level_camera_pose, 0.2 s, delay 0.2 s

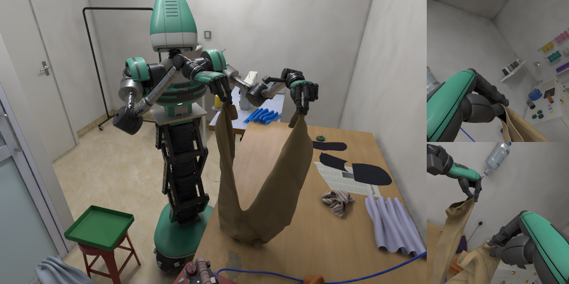R 44 341 854, 43 83 -36, 63 -56 -54, 0, tips 14 40 126, 23 51 126, 7 52 127, -10 43 56, -22 42 51. L 280 345 774, 0 66 -75, 0 75 66, 0, tips 15 -42 125, 26 -48 125, 6 -48 126, -11 -43 56, -22 -41 51. Base. Camera 1731, -1 51 86, 100 1 0
R511585464543583464563444446000t500500500i500500500m500500500r500500500l500500500 L570586444500566425500575566000t500500500i500500500m500500500r500500500l500500500 B500500500

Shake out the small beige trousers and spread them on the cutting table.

R514593472543584467566446448000t505536483i496482492m497480488 L573594452499568427500573568000t504466483i493515493m498516489
